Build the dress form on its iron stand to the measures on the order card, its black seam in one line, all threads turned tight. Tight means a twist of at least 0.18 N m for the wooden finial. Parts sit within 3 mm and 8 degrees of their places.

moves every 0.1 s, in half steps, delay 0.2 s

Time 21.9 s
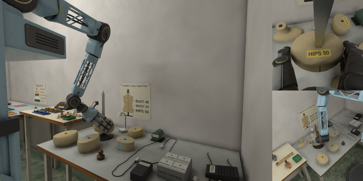C503 R436574512554569548566501425152t500399671i530593677m500599674r470594676e441419476

Rt500497498m500503498r500506496
hold
Rt500499499i500503498m500502498r500504498
R494496494500496500500t500495497i500507495m500505496r500506496
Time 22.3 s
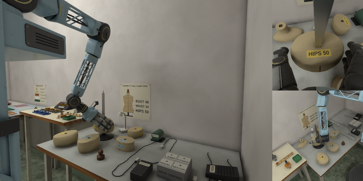C503 R436574512554569548566501425152t500394667i530602671m500604670r470602671e441419476

R486490486500488500500t500492493i500510492m500508493r500509493
R474480472500476500500i500508494
R470472458500466500500t500503502i500497502m500497502r500497502
R486470448500456500500t500509507i500490507m500491507r500491507
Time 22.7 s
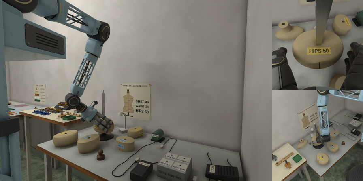C503 R433572509549570552572501431152t500388662i530611664m500610664r470610665e441416476

R508474442500450500500i500487510m500489509r500488509
R538484444500450502500t500510507i500489508m500489508r500488508
R558494448500452502500t500510507i500489507m500489507r500489507
R572498452500456502500t500510506i500489505m500489505r500489505
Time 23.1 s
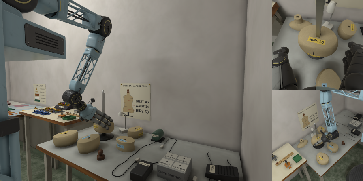C503 R433566498529569566591500460152t500397669i530599673m500600673r470599673e448410472

R576498454500456502500t500510505i500489503m500489503r500489503
R578500456500456500500t500511502i500489501m500489501r500489501
R580502456498458500500t500508501i500490500m500490500r500490500
R578500456498458500500t500504500i500490500m500491500r500490500
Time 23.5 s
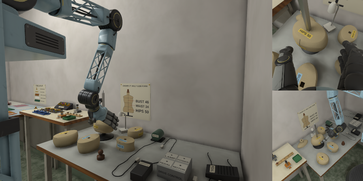C503 R446566489509570571599501487152t500407675i530587678m500587678r470586678e461408466

R580500456500458502500t500502500i500495500r500495500e570486448
R580500456500456502500t500505500i500495500m500495500r500495500e546492464
R584500456500454500500t500508500i500496500m500495500r500496500e512502492
R586500456500454498500t500510500r500497500e504510500
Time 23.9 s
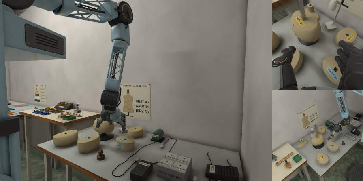C503 R462566479486570570598501519140t500414676i530576678m500577678r470576678e477405455

R578502458498456500500t500503501i500498500r500498500e514514492
R572500462498462500500t500499500i500499500r500499500e524514484
R554500472500470500500t500501500e518510488
R532500482500480500500t500503500i500499500m500499500r500499500
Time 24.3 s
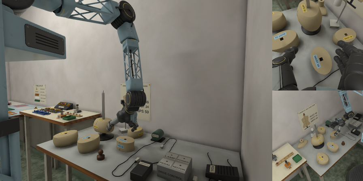C503 R478566470465571561587500550128t500421676i530572678m500572678r470572678e480407453

R514500492500490500500t500512501i500494501m500494501r500494501
Rt500502499i500501500m500500501r500501500
Rt500501499i500502500m500502500r500502500
R500500500
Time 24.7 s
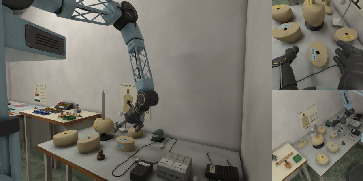C503 R484566466457571556580500560119t500427677i530570679m500570679r470569679e483409451

hold
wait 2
R498510504t500499500
R498522506
R500538508
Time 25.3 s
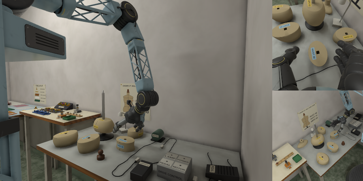C503 R485566466457571557580500560124t500426676i530572678m500573678r470572678e483409451

R500552506
R498560504
R498560502
R500554500
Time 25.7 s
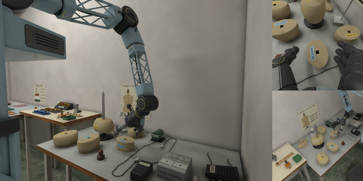C503 R484574467457571556580500560125t500425676i530572678m500573678r470572678e484416451

R500548498
R500538498
R500526500
R500512500
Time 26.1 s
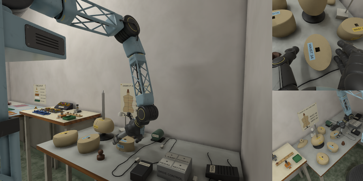C503 R484586468457570557580500560125t500425676i530572678m500573678r470572678e486427451

hold
Rr500501500
hold
hold
